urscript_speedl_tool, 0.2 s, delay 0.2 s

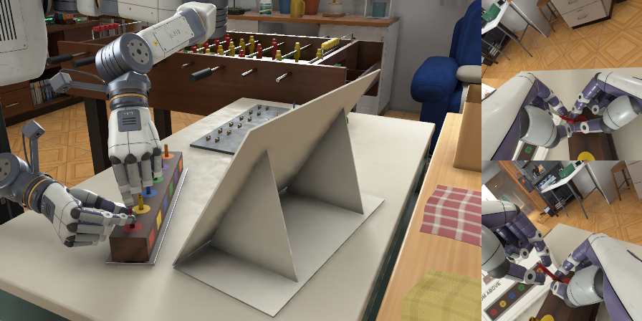R -186 376 644, 95 27 18, 19 0 -98, 0, tips 16 37 124, 16 55 126, 6 45 63, -10 43 56, -22 42 51. L -180 339 647, 0 100 0, -24 0 97, 3, tips 15 -33 125, 16 -60 125, 7 -43 73, -10 -39 64, -21 -39 59. Base. Camera 448, 0 40 92, 100 0 0

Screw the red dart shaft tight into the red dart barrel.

speedl(in_tool([0.000, 0.000, 0.000, 0.00, 0.00, 0.00]), a=5) # right
rq_move(255) # right
set_thumb([0.000, 0.000, 0.000]) # right
set_index([0.000, 0.000, 0.000]) # right
set_middle([0.000, 0.000, 0.000]) # right
set_ring([0.000, 0.000, 0.000]) # right
set_little([0.000, 0.000, 0.000]) # right
speedl(in_tool([-0.002, 0.002, 0.001, 0.03, -0.01, -1.96]), a=5) # left
rq_move(247) # left
set_thumb([0.000, 0.000, 0.000]) # left
set_index([0.000, 0.000, 0.000]) # left
set_middle([0.000, 0.000, 0.000]) # left
set_ring([0.000, 0.000, 0.000]) # left
set_little([0.000, 0.000, 0.000]) # left
set_base([0.000, 0.000, 0.00])
